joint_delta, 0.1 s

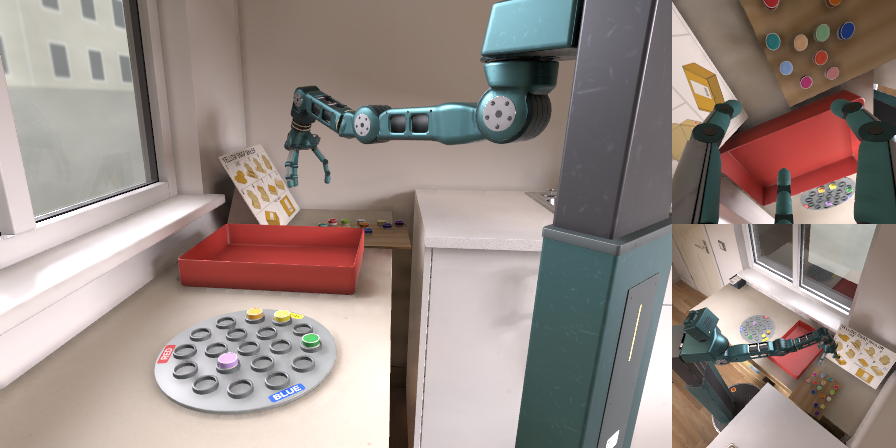R joints -8 79 33 -6 -81 -168, 708 78 1012, -15 1 -99, -99 8 15, 120, tips 0 -65 159, 60 35 154, -60 35 154. Torso joints 584. Base. Camera -394 735 1239, 79 -55 -27, -58 -82 -1

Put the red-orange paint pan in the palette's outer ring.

R500500500500500500528t500481494i513507498m488507498 B500500500
